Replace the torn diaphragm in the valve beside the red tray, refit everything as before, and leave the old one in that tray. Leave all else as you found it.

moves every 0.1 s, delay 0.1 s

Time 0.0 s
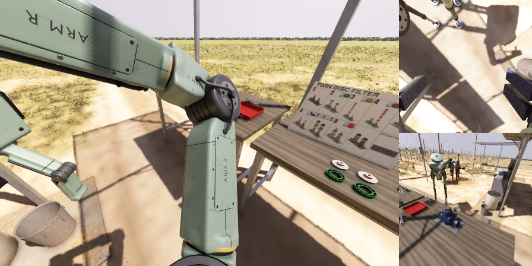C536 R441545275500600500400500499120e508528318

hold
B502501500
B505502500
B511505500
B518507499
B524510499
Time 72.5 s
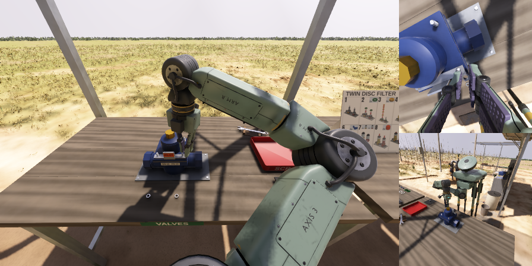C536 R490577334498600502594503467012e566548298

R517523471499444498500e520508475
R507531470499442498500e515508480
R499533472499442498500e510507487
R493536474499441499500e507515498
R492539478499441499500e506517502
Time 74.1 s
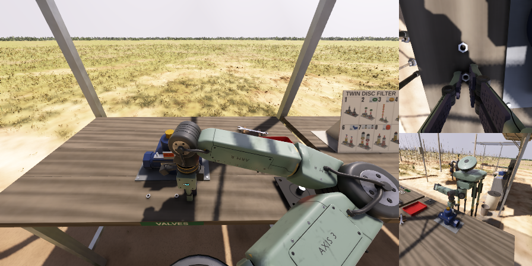C536 R492611314500600500508500600015e578561287

hold
R500494500
R499484501499500500500
R494471502499500499500
R485459505499499499500
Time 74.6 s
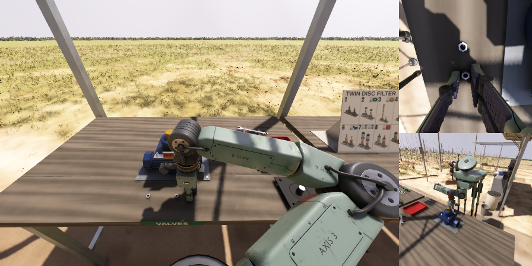C536 R492607314500600499508501600019e576558288

R475453508499499499500
R465451511499499499500
R460452515499499499500
R457453519499498499500
R459455526499498499500
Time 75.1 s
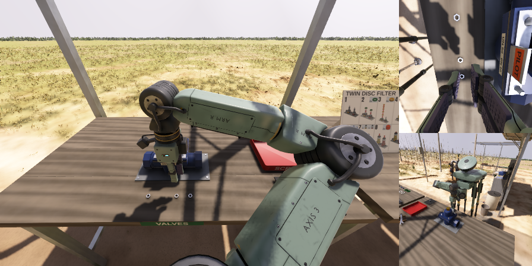C536 R477583320502600498506502600019e558540301

R462458532
R469462542500499500500
R477468551
R488480556500499500500
R496494557501498500500
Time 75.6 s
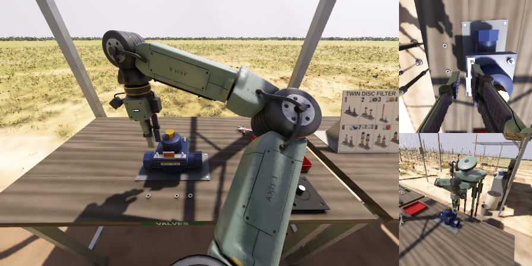C536 R461563339503600496504504600019e537532312

R501510552
R504525539501499500500
R504532526
R502533515501499500500
R501524506
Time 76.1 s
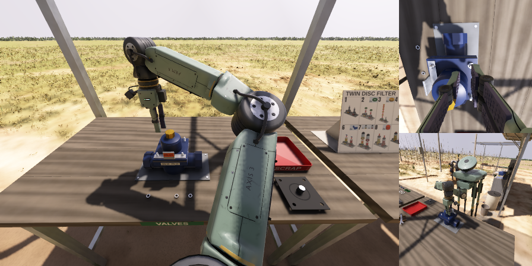C536 R462572359503600496502504600019e533539318

hold
R500503500
hold
hold
R501501500500515500500
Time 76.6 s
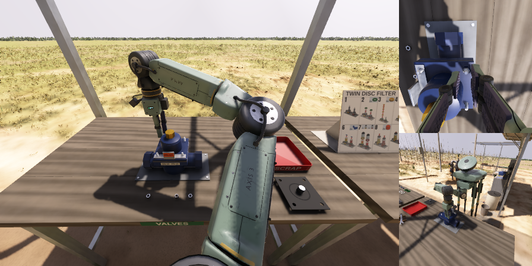C536 R462576360503600497501503600019e534541318

R501503500501530499500
R500507500501536499500
R500511501501532499500e503499498
R500515500501520500500e505512505
R500516500e505515506
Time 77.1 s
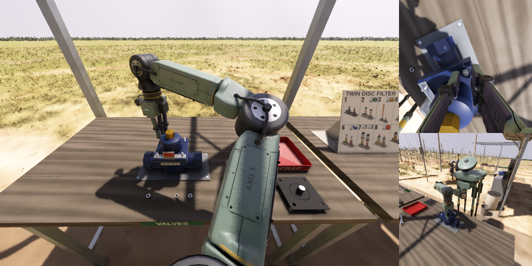C536 R462580361503600497547501588019e536540318

R500511500
hold
hold
hold
R500500500500500500481
hold
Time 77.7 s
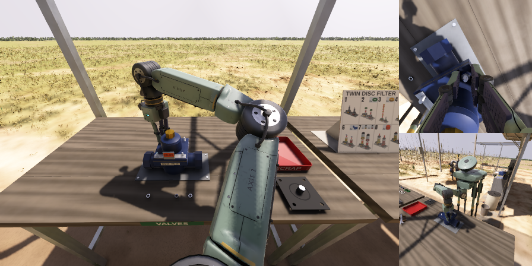C536 R462583360503600497549501587019e536542318

hold
hold
hold
hold
R500500500499487500500
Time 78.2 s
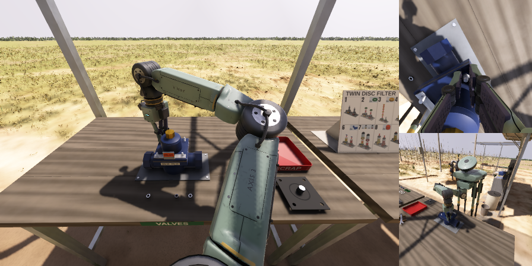C536 R462583360503600497549501587012e536542318

R500500500499464501500
R500500500498446501500
R500500500498439502500
R500500500498451502500
R500500500499474501500
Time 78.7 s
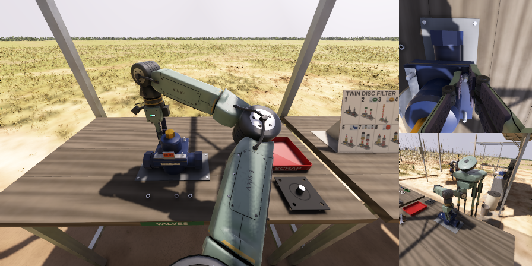C536 R462583360503600497477504597011e536549322

hold
hold
R500500500500500500510
R500499500500501500503
R500496500
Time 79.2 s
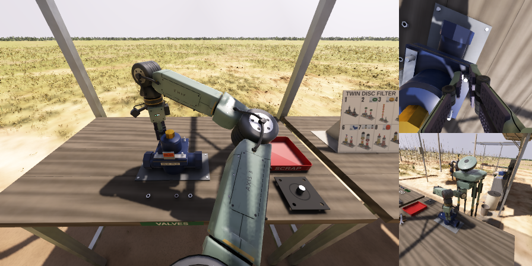C536 R462583360503600497464504593013e536550322

R500493500500496500500
R500494500499475501500e499492497
R501498502499458501500e500497499
R510501509499466501500
R516503513
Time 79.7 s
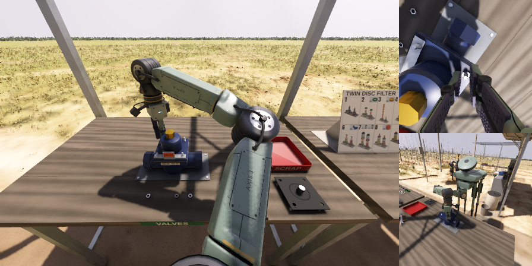C536 R462581361503600498433504574015e536549322

R509505505
R494507492500500500500
R479505479
R474504474
R479500479
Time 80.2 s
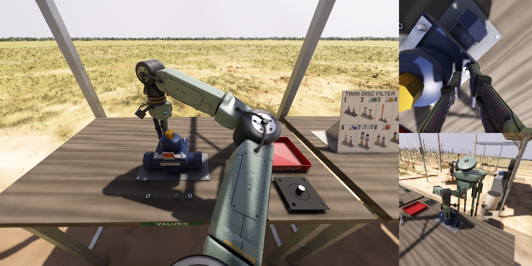C536 R463582361502600497429503571014e536550322

R492497491
R509495509
R522495522
R523501524
R518506519
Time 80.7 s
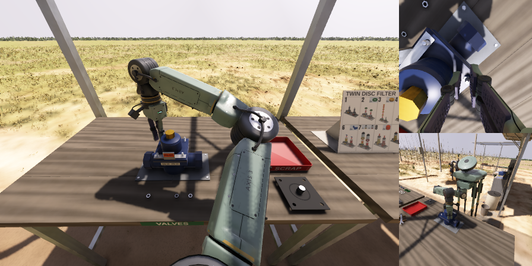C536 R463581361503600497429504570015e537549321

R504508504
R490507490
R478505477
R474504474
R480500480
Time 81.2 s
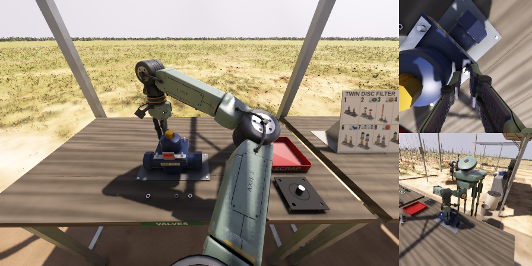C536 R461582359503600498429503571014e535549322

R492497491
R509495508
R521496521
R524501524
R519506519
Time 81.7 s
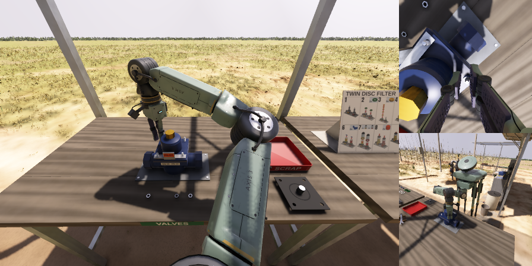C536 R463581361503600497429504570015e537550322

R504507504
R490507490
R477505477
R473504473
R480500479
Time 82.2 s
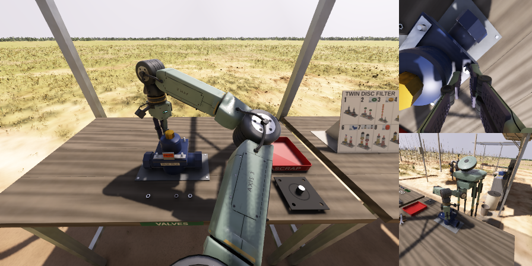C536 R461582359503600498429503571014e535549322

R492497491
R509495509
R521496521
R524501524
R518506518
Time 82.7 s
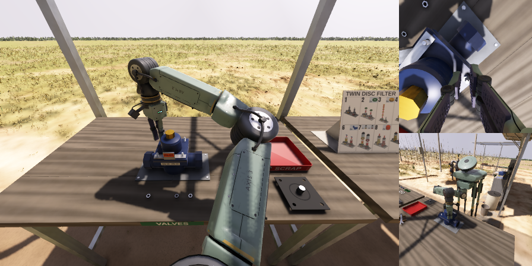C536 R464580361503600497429504570015e537550322

R504507504
R490507490
R478505478
R473504473
R479500479
